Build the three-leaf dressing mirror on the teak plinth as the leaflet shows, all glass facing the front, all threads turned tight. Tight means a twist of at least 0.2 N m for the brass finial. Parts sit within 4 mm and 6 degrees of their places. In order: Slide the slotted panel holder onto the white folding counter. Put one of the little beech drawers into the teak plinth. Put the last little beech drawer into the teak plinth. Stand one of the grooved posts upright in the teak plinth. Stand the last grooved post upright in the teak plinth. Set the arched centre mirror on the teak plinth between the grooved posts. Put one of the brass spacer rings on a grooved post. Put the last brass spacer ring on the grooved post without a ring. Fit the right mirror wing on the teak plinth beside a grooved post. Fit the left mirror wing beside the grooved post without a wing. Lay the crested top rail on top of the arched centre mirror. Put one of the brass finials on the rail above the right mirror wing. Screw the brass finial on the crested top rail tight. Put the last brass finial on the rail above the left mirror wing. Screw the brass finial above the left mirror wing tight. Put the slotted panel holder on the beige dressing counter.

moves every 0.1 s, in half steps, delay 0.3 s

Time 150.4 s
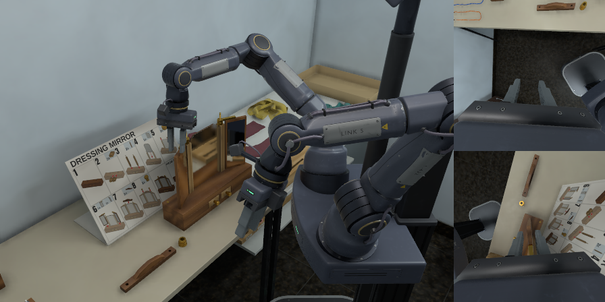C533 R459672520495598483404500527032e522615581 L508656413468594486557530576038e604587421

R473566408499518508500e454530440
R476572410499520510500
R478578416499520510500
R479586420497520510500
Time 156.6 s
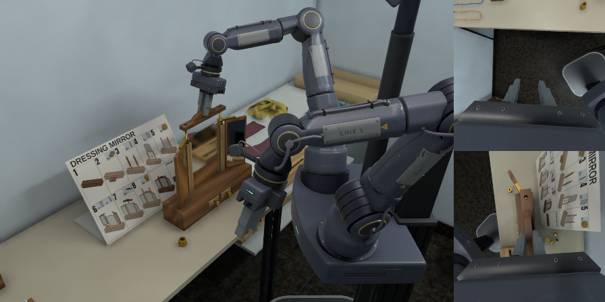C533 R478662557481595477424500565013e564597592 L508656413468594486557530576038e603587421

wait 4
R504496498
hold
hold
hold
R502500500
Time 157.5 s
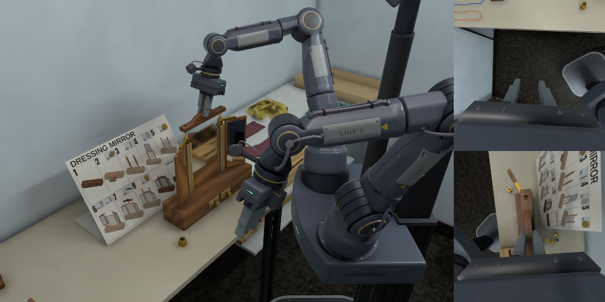C533 R478662557481595477423500564013e564597592 L508656413468594486557530576038e603587421

R500504500
R500508498
R500510498
R502508500
R502508500
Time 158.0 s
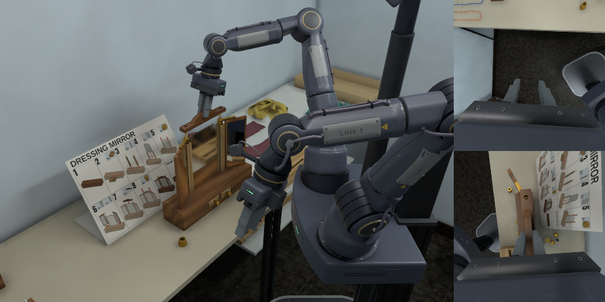C533 R478663556481596477423500564013e563597593 L508656413468594486557530576038e603587421

R502510500
R502512500
R502510500
R502510500
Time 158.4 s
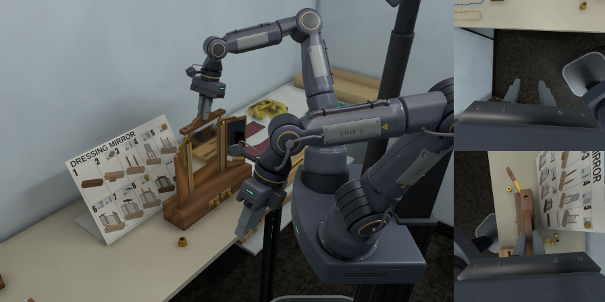C533 R477665556481595477423500564013e563598593 L508656413468594486557530576038e603587421

R504510500
R504510500
R502508500
R502510500
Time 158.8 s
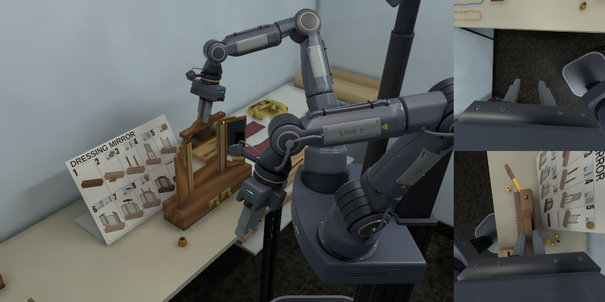C533 R477668556481596477423500564013e562598594 L508656413468594486557530576038e603587421

R502510500
R502498500
hold
hold
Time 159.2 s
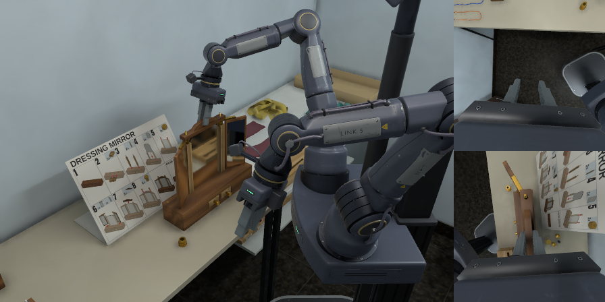C533 R477670556481595477424500564013e562599594 L508656413468594487557530576038e603587421

hold
hold
hold
R504498500500500500515
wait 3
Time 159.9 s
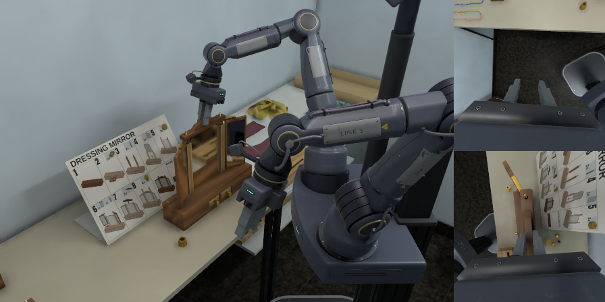C533 R477670556481595477423500564013e562599594 L508656413468594486557530576038e603587421

hold
hold
R506476503500500500522
R509452513
R507442530504502502500
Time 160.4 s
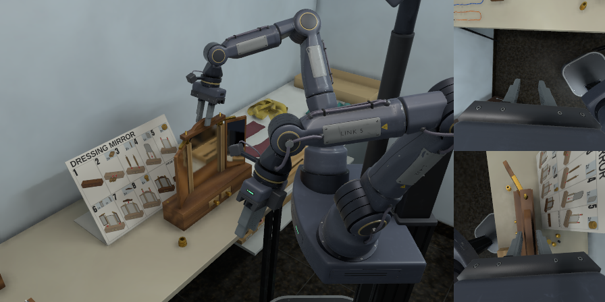C533 R478670556481596477423500564028e562599594 L508656413468594486557530576038e603587421

R498448548510506503500
R479478572517510506500
R462512592523512508500
R455542599527514510500
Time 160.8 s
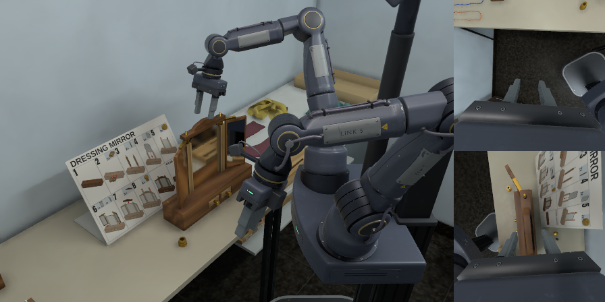C533 R479662560481596478424499565050e565596592 L508656413468594486557530576038e603587421

R458558594527516512500e476520522
R466576584523518510500
R474592569517516508500
R483606550509512505500
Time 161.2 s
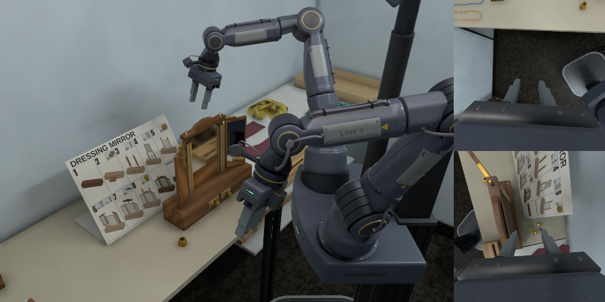C533 R472663578474597495430485570050e563597592 L508656413468594486557530576038e603587421

R489614533498510500500
R494618523486508495500e462562546
R497618516479504492500e467576553
R499616516475502490500
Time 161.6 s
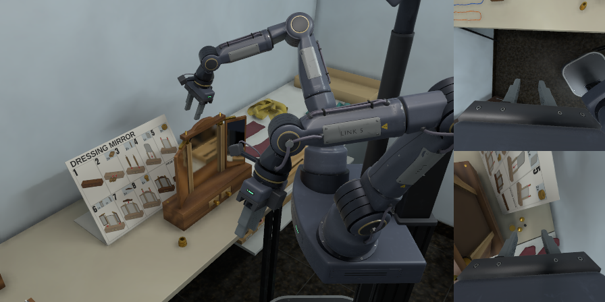C533 R465682593470595510439473575050e557603598 L508656413468594486557530576038e603587421

R501614512475502490500
R496602504479502492500
R494592499485500493500
R493564495492500497500
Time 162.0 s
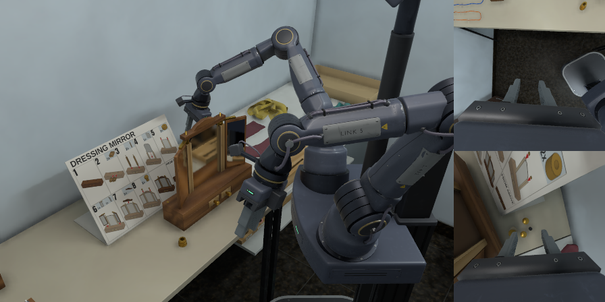C533 R464709598476597498441487580050e549619609 L508656413468594487557530576038e603587421

R495544494
R498518496e492520505
R500504498
hold
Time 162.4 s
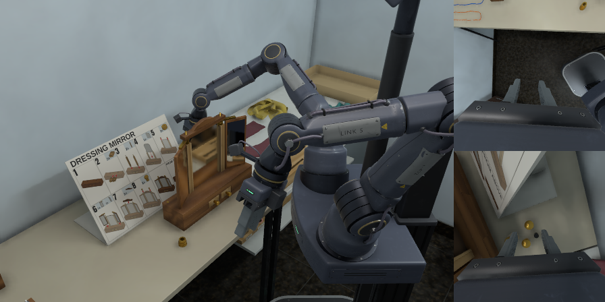C533 R462728598481597486442500581050e542634614 L508656413468594486557530576038e604587421

hold
R495524494
R489550491
R487556489
